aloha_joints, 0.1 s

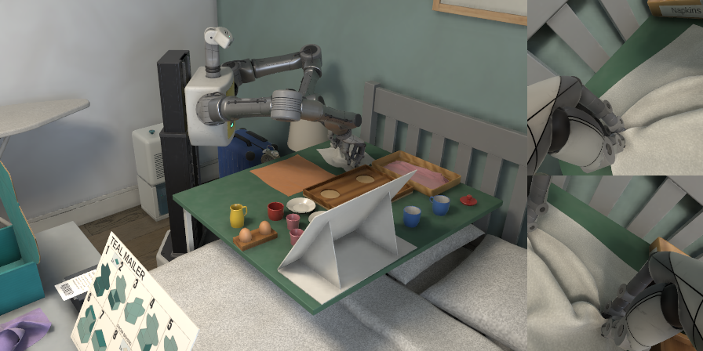R joints 99 63 -107 96 -89 34 -153, 646 -162 19, -4 -2 -100, 86 50 -4, 0, tips 17 43 134, 26 54 136, 9 53 135, -11 51 132. L joints 98 34 -96 119 64 -89 134, 583 -7 18, -3 -1 -100, -91 -42 4, 0, tips 20 -56 129, 27 -66 137, 5 -58 134, -11 -56 131. Torso joints 554. Base. Camera 449 -2114 978, -8 88 -47, 100 8 -1
[1.713, 0.585, -1.683, 2.079, 1.117, -1.560, 2.343, 0.00, 0.020, -0.056, 0.129, 0.027, -0.066, 0.137, 0.005, -0.058, 0.134, -0.011, -0.056, 0.131, 1.721, 1.091, -1.863, 1.681, -1.561, 0.585, -2.671, 0.00, 0.017, 0.043, 0.134, 0.026, 0.054, 0.136, 0.009, 0.053, 0.135, -0.011, 0.051, 0.132, 0.554, 0.000, 0.000, 0.000]

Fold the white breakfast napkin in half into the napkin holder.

[1.716, 0.587, -1.680, 2.079, 1.121, -1.561, 2.339, 0.00, 0.022, -0.080, 0.115, 0.021, -0.038, 0.124, 0.006, -0.051, 0.130, -0.011, -0.055, 0.131, 1.724, 1.093, -1.862, 1.683, -1.560, 0.589, -2.671, 0.00, 0.022, 0.082, 0.113, 0.019, 0.030, 0.124, 0.005, 0.040, 0.128, -0.011, 0.051, 0.132, 0.553, 0.000, 0.000, 0.000]
